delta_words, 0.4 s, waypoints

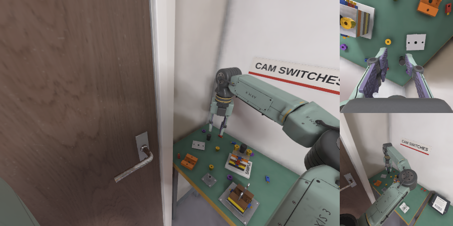R 218 416 503, 0 100 -1, -96 0 30, 36. Base. Camera 548, 0 55 84, 100 0 0

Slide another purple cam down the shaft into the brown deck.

R left 15 down 74 away 127 tipaway 1 cw 25 tipright 1 B500500500
